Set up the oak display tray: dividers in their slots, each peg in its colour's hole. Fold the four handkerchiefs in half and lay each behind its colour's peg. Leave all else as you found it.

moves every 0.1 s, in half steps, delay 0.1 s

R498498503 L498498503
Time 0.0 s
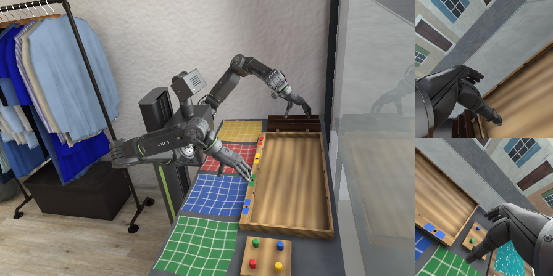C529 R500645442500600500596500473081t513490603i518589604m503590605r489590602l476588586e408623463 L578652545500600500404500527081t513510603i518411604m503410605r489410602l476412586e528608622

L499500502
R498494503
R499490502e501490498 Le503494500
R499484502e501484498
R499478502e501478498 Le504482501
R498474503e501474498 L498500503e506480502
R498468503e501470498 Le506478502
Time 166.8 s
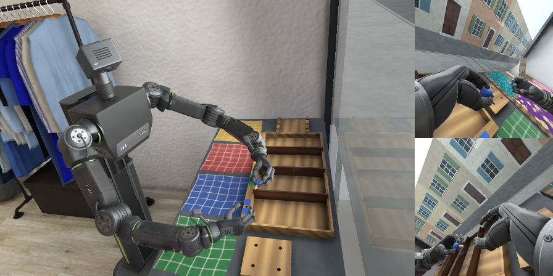C529 R504666426551500586586500449029t513518604i520560606m505561605r492534555l483533550e393666430 L520668458446543428422507562016t513476604i520448605m505446605r491465551l482466546e484646567

L486504502531512471500
L483506503531512471500
L483508503531512471500e522448494
L483510503531512471500
L482510502531512471500
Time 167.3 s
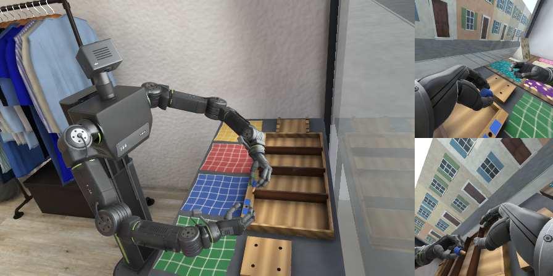C529 R504666426551500586586500449029t513518604i520560606m505561605r492534555l483533550e393666430 L517670459452567443429508570016t513476604i520448605m505446605r491465551l482466546e489636567

L482512502531512471500
L482512502532512469500
L479514502532512469500
L479516502531510471500
L479516502530510472500
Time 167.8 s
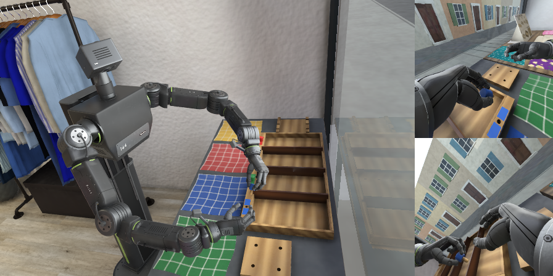C529 R504666426551500586586500449029t513518604i520560606m505561605r492534555l483533550e393665430 L514674460464586464436506577016t513476604i520448605m505446605r491465551l482466546e491628565

L480516500530510472500
L482518502530510472500
L482518502529510474500
L482520502526510474500e503480468
L480522503523510475500
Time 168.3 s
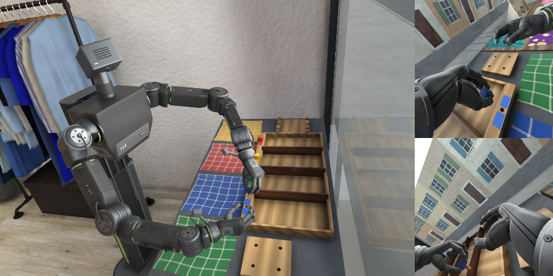C529 R504666426551500586586500449029t513518604i520560606m505561605r492534555l483533550e393665430 L511679460479596484442501582016t513476604i520448605m505446605r491465551l482466546e492624560

L480526503519510477500
L480532503515510479500
L480536503512510479500
L480536503511510481500
L483536503510508483500
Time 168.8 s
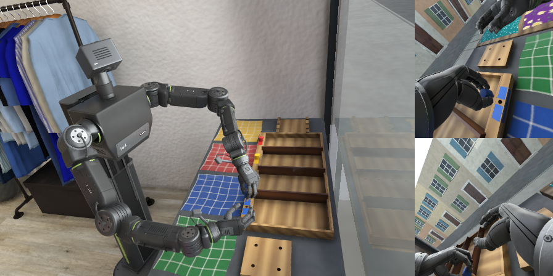C529 R504666426551500586586500449029t513518604i520560606m505561605r492534555l483533550e393665430 L509685461493600495448500586016t513476604i520448605m505446605r491465551l482466546e492624557

L483532503509508487500
L489520502507506490500i500501500m500503499
L493510503
hold
hold
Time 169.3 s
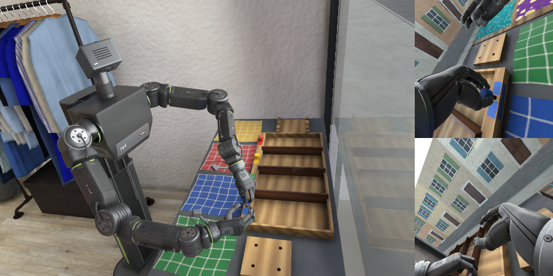C529 R504666426551500586586500449029t513518604i520560606m505561605r492534555l483533550e393665430 L507690462500600500452500587016t513476604i520448605m505446605r491465551l482466546e492626555

hold
L497500500
L499504502
L499506502
L499506502i499502500r500500499l500500499
L499508502t500495499
L499508502
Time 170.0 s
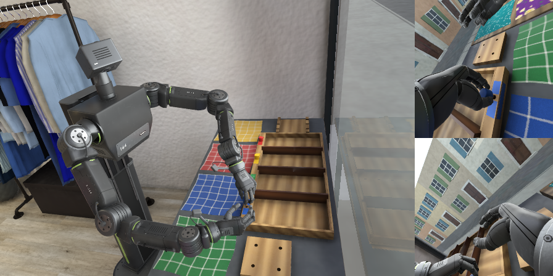C529 R504666426551500586586500449029t513518604i520560606m505561605r492534555l483533550e393665430 L507691462500600500452500587016t513476604i520448606m505446605r492465550l482466545e491626555

L499510502
L497510500t500496499
L497512500r500500501l501500501
L499512502t499497499m500502499
L499510502
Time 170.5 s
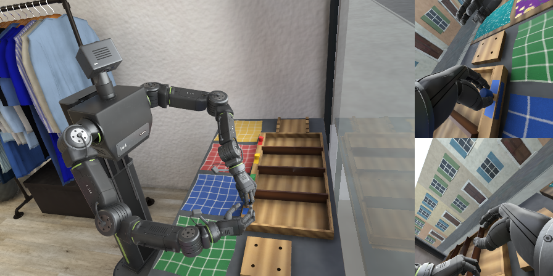C529 R504666426551500586586500449029t513518604i520560606m505561605r492534555l483533550e393665430 L507693461500600500452500588017t513476604i520448606m505446605r492465550l482466546e491628554

L499510502i500501499r500500501l500500501
L499510502t500495499
L499510502t501494499i500502499m500503499
L499508502t501493499m500504499r500500499l500500499
L499508502i500503500r500500498l500500498
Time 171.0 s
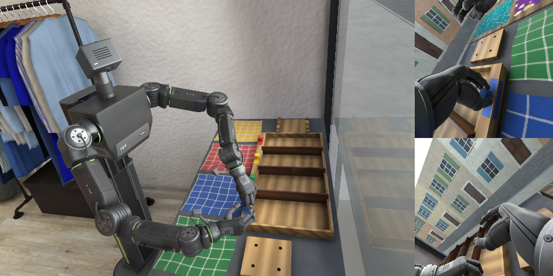C529 R504666426551500586586500449029t513518604i520560606m505561605r492534555l483533550e393665430 L507695461500600500452500587016t512476604i520448605m505446605r492465551l482466547e491629554

L497508500
Lr500499498l500499499
L499504502t500496499i499502499m500503499r500499499
R499498502 Lt500497499i499501499m500502499r500500501l501500501
Lt500498499r500501502
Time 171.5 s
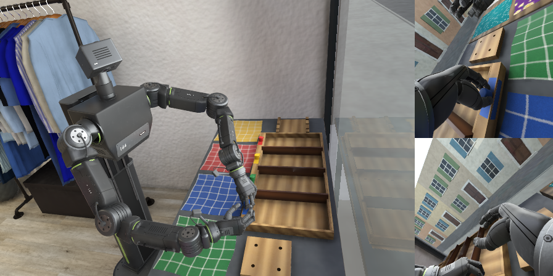C529 R504666426551500586586500449029t513518604i520560606m505561605r492534555l483533550e393665430 L507696461500600500452500587016t513475604i520448605m505446605r492465549l482465545e490630554

Lt500498500m500501500r500501502l501501502
L498500503t500496499m500503499
Lt500493499i500502500m500504499
Lr500499499l500500499
Lt500497499i500501499m500502499r500500499
L499498502t500501500i500500499m500501500r500501500l500500501
Lt500502500i500499500m500499500r500500501l500500501
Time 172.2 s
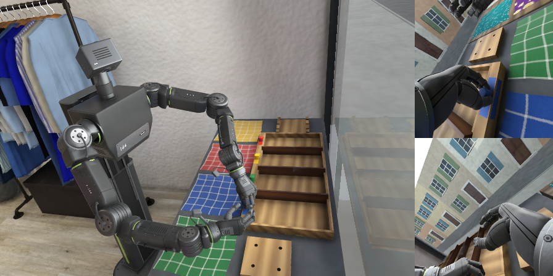C529 R504666426551500586586500449029t513518604i520560606m505561605r492534555l483533550e393665430 L507697462500600500452500587017t513476604i520447605m505445605r492466551l482467546e490630554

Lt500503500i500498500m500498500
Lt500503500i500498500m500498500
Lt500503500i500497500m500497500
Lt500506500i500492500m500494500r500500501l500500501
Lr500501502
Lr500501503l500501502
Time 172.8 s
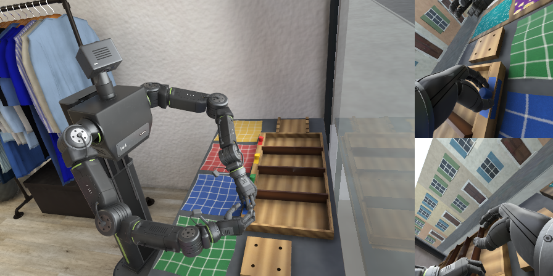C529 R504666426551500586586500449029t513518604i520560606m505561605r492534555l483533550e393665430 L507697462500600500452500587031t513483604i520440605m505438605r492466552l482467548e490630554

Ll500501502
Lr500500502l500500501
Ll500500501
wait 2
R492496504496498502500t500499500i500501500m500501500 L497480500
R487494508493496503500t500498500i500502500m500502500 L497462500e506476502
R482494512490492503500 L499448502
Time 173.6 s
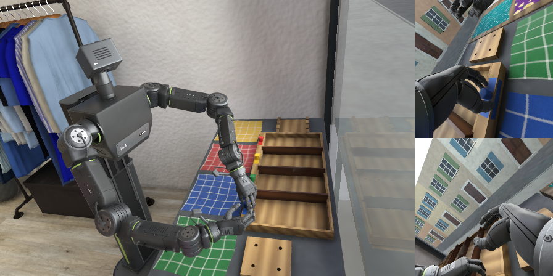C529 R503666426550502586586500450031t513518604i520561606m505562605r492534555l483533550e393665430 L507694461500600500452500587034t513484604i520438605m505437605r492466555l482467550e491628554

R478494514489490505500 L498448503
R476494517486488505500t500499500 L498460503500502500500
R474496518483484503500 L498474503500504500500i500499500
R472496519479480502500 L498484503500508500500
R471496523474476501500t500499500i500501500m500501500 L498490506500510500500t500501500m500499500
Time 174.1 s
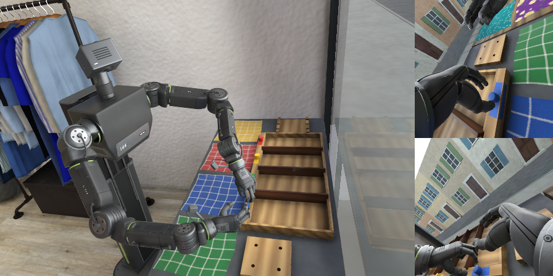C529 R499666429543512590590498457033t512516604i520562606m506563605r492534555l483533550e389664426 L507687462500600500453500588034t513484604i520437605m505437605r492466555l482467550e492624556

R468496527473474500500 L497492508500512500500
R467496528472474502500 L497492510500512500500i500499500
R465496531470472501500 L498492513500512500500
R464496533470472501500t500499500 L497492515500512500500
R461496536468470499500 L496494516498514499500
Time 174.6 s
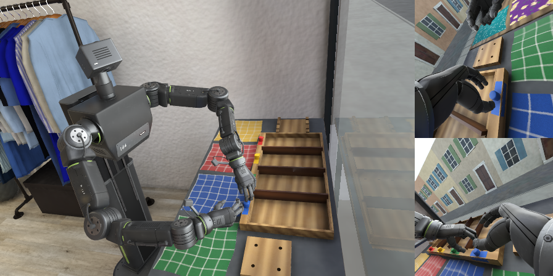C529 R492666435526530592597492475035t512516604i520563606m506563605r492534555l483533550e387662422 L507686464500600500461500592036t513485604i520436605m505436605r492466555l482467550e492623558

R460496538467470501500i500501500m500501500 L496494519498514499500t500501500m500499500
R460498542467468501500 L496494522500514500500
R458498544466468503500t500499500 L495494524500514500500i500499500
R459498547464468501500e496476478 L496496526500514500500
R458498548464468501500i500501500 L495496528500516500500t500501500
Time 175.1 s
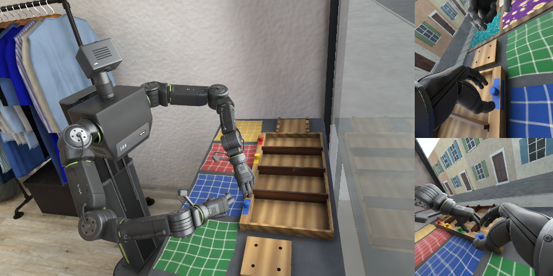C529 R484666443507551586599489498037t512515604i520564606m506564605r492534555l483533550e385659418 L506685467501600500470500595037t512486604i520436605m505435605r492466555l482467550e493622562

R458500551464466501500 L495496528500516500500
R459500554464466501500t500499500m500501500 L495496531500516500500m500499500
R460500555464466501500 L493498530499516502500
R461500558463466500500 L495498531499516502500t500501500i500499500
R463502557462464502500e517466480 L495498528500516500500
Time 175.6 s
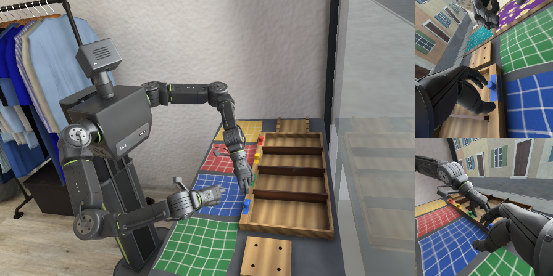C529 R475667453488570570597493523039t512514604i520565606m506565605r492534555l483533550e385655415 L506685473500600499480501598039t512486604i520435605m505435605r492466555l482467550e493621568

R463502557463464500500e521460478 L495498528500516500500
R465504559466464495500e521460478 L494498525500516500500
R466506561470464491500e519466484 L494500525500516500500e500492517
R466510567474462484500e516480494 L494500525500518500500
R466512571477462481500 L493502527500518500500
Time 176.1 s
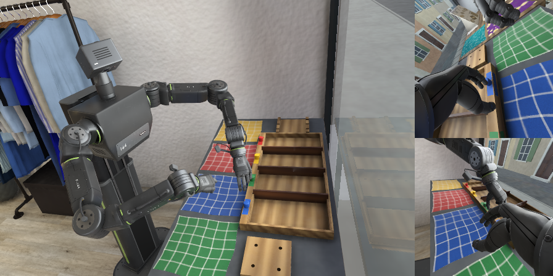C529 R468669464477585547588497547039t512514604i520565606m506565605r492534555l483533550e388648411 L505685478500600499492501600040t512487604i520435605m505435605r492466555l482467550e492620572

R468518575479460478500 L493502530500518500500
R470522579481462479500 L491504530500518500500
R471526581481462479500 L492506529500520500500
R473528582481462479500 L492508529500518500500
R474532580481462479500 L493510527500518500500
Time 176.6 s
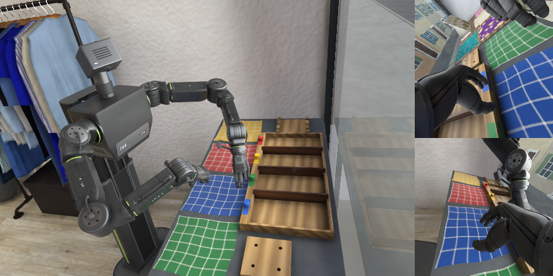C529 R463674479480594529572494569039t512514604i520565606m506565605r492534555l483533550e392650414 L504686484500600499505501600040t512487604i520435605m505435605r492466555l482467550e492620577

R475534578481464479500 L493512527500518500500
R476536574482466480500 L492512524500518500500
R479538571482466480500 L492512521500516500500
R482540563482466480500 L493514517502516501500
R483540557484468481500 L494514515502514501500
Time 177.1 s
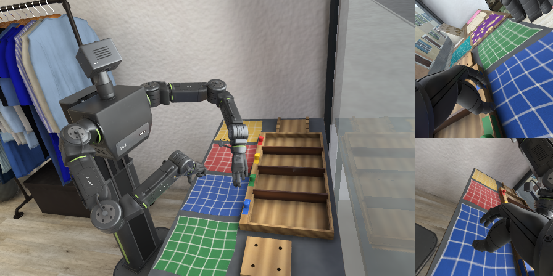C529 R459682493489599512552495585039t512514604i520565606m506565605r492534555l483533550e397653420 L503689488500600499516501599040t512487604i520435605m505435605r492466555l482467550e491623580

R485540548484470481500 L496516512501514498500
R487540542484472484500 L496516509501514498500
R490540535488474486500 L496518505500512500500
R492542529491478489500 L496520502500510500500
R494546523493484493500 L497528500
